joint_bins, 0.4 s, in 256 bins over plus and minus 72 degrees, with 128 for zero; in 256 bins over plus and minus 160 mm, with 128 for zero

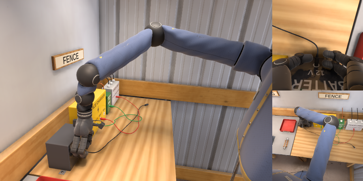R joints 101 0 -114 84 -65 12 67, 775 196 49, 3 4 -100, -31 95 3, 26, tips 0 -25 159, 15 24 160, -15 24 160. Torso joints 694. Base. Camera 307 709 595, 39 -86 -34, -90 -43 5

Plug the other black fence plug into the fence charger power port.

133 135 132 137 124 129 133 47 128 127 128 128 129 128 128 128 128 128 128 128 128
